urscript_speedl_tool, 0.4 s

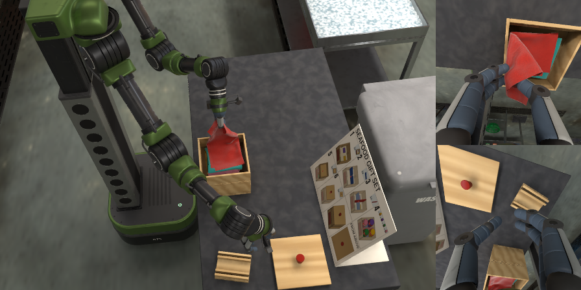R 40 1364 573, 0 100 0, -90 0 -43, 21, tips 0 -20 146, 12 18 146, -12 18 147. L -79 1322 1032, -1 100 0, 9 0 -100, 0, tips 0 5 147, 12 -7 148, -12 -6 148. Base. Camera 1566, -5 81 58, 100 7 0

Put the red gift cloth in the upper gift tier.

speedl(in_tool([0.000, 0.000, 0.000, 0.00, 0.00, 0.00]), a=5) # right
rq_move(213) # right
set_thumb([0.000, 0.000, 0.000]) # right
set_index([0.000, 0.000, 0.000]) # right
set_middle([0.000, 0.000, 0.000]) # right
speedl(in_tool([0.005, 0.066, 0.036, 0.00, 0.00, 0.00]), a=5) # left
rq_move(255) # left
set_thumb([0.000, 0.000, 0.000]) # left
set_index([0.000, 0.000, 0.000]) # left
set_middle([0.000, 0.000, 0.000]) # left
set_base([0.000, 0.000, 0.000])
